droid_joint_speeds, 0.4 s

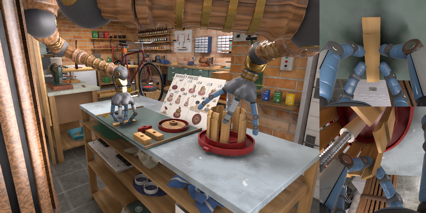R joints 60 83 -100 103 -79 76 12, 621 -260 154, -16 33 -93, -89 -46 -1, 8, tips 0 -14 178, 121 0 175, 0 14 178, -116 0 177. L joints 72 80 -120 127 -118 72 16, 472 324 25, 1 0 -100, 69 -72 0, 40, tips 0 30 177, 30 -4 177, 3 -29 177, -29 3 176. Torso joints 469. Base. Camera -117 -721 439, 61 74 -27, 77 -64 -2

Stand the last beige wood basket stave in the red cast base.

[-0.02, -0.02, -0.05, 0.00, -0.06, -0.03, 0.03, 1.00, 0.000, 0.000, 0.000, 0.000, 0.000, 0.000, 0.000, 0.000, 0.000, 0.000, 0.000, 0.000, 0.00, 0.00, 0.00, 0.00, 0.00, 0.00, 0.00, 0.88, 0.000, 0.000, 0.000, 0.005, 0.010, 0.003, -0.009, -0.005, 0.004, -0.003, -0.007, 0.002, 0.001, 0.000, 0.000, 0.000]
